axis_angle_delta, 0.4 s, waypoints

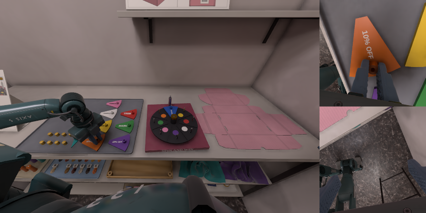R 352 -398 1052, 0 0 -100, 0 -100 0, 110. L 296 369 875, 0 0 -100, 98 -18 0, 14. Base. Head 16 40. Camera 111 23 1301, 74 21 -64, 27 -96 0

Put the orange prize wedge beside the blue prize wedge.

right position: 0.0 0.0 0.0
left position: 1.1 -1.0 3.7; rotation: 0.00 -0.01 1.00 6.7; gripper: 0.0
base: 0.0 0.0 0.0
